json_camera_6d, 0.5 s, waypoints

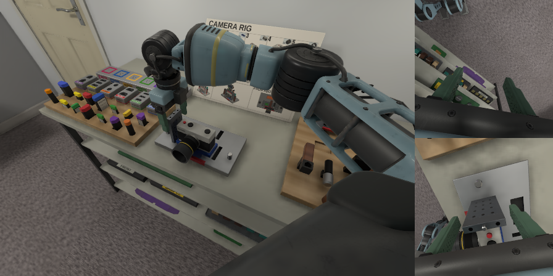R -102 -61 558, 1 69 73, 49 -64 60, 85. L -350 127 151, 0 69 72, -100 2 -2, 70. Base. Head -27 47. Camera 467, 0 -69 -73
{"right": {"position": [-0.102, -0.061, 0.558], "rotation": [-0.874, -0.348, 0.339, 0.486, -0.639, 0.596], "gripper": 0.085}, "left": {"position": [-0.350, 0.127, 0.151], "rotation": [0.028, 0.724, -0.689, -1.000, 0.019, -0.020], "gripper": 0.070}, "base": [0.000, 0.000, 0.000], "head": [-0.465, 0.812]}

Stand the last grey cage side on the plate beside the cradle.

{"right": {"position": [-0.099, -0.088, 0.528], "rotation": [-0.874, -0.348, 0.340, 0.486, -0.639, 0.596], "gripper": 0.085}, "left": {"position": [-0.350, 0.127, 0.151], "rotation": [0.028, 0.724, -0.689, -1.000, 0.020, -0.020], "gripper": 0.070}, "base": [0.000, 0.000, 0.000], "head": [-0.466, 0.812]}
